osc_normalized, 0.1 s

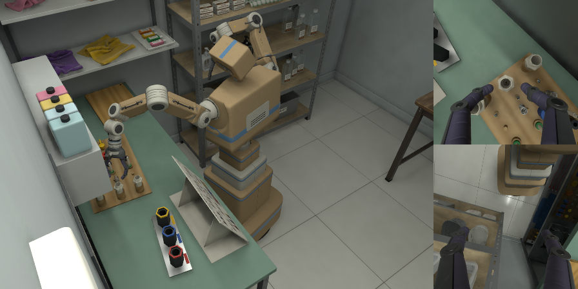R 314 -145 238, 0 0 -100, 0 100 0, 126, tips 0 -74 146, 0 74 147. L 147 731 153, -23 33 -92, 82 57 -1, 49, tips 0 35 147, 0 -30 147. Base. Camera -976 1237 1400, 50 -53 -68, -73 -68 -1

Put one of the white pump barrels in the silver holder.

[0.000, 0.000, 0.000, 0.000, 0.000, 0.000, -1.00, 0.000, 0.000, 0.000, 0.000, 0.000, 0.000, -0.001, 0.000, -0.002, 0.000, 0.000, 0.000, 0.53, 0.000, -0.028, 0.003, 0.000, 0.000, 0.000, 0.000, 0.000, 0.000]
